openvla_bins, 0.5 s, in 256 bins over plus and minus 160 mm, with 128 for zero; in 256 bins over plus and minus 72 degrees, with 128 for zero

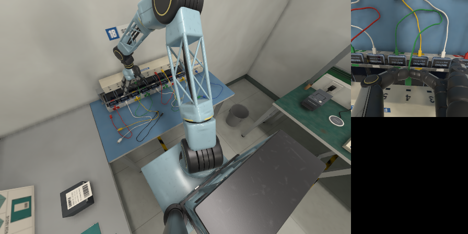R -292 -239 955, 1 48 88, -86 46 -24, 0, tips 0 -12 159, 30 109 170, 0 7 161, -30 106 171. Base. Camera 1631, 0 -53 -85

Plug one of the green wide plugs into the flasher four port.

123 120 133 124 130 123 0 128 125 130 128 131 125 128 133 131 128 135 123 128 128 128
